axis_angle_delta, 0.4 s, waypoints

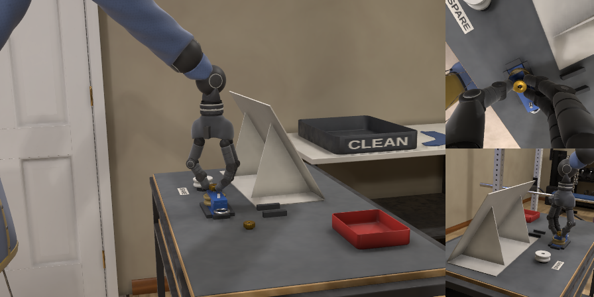R 700 117 88, 0 0 -100, 95 -32 0, 19, tips 0 -24 177, 15 17 177, -15 19 178. Camera 721 -1333 464, 0 98 -20, 100 -1 -3

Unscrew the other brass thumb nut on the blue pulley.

position: 0.0 -0.2 0.0; rotation: -0.01 -0.01 -1.00 36.4; gripper: 3.1; thumb: 0.0 -0.4 0.0; index: 0.0 0.8 0.0; middle: 0.0 0.7 0.0
